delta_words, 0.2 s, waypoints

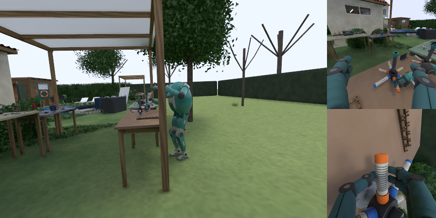R -293 335 2480, -30 69 -66, -26 -73 -64, 19, tips 0 -18 145, 12 19 146, -12 18 146. L -210 9 2302, -86 20 47, 49 5 87, 126, tips 0 75 145, 12 -74 147, -12 -74 147. Base. Camera 1172, -1 13 99, 100 4 0

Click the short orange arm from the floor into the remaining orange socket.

R right 4 near 1 tipaway 0 close 3t500499500i500500500m500500500 L right 0 tipaway 0 B500500501
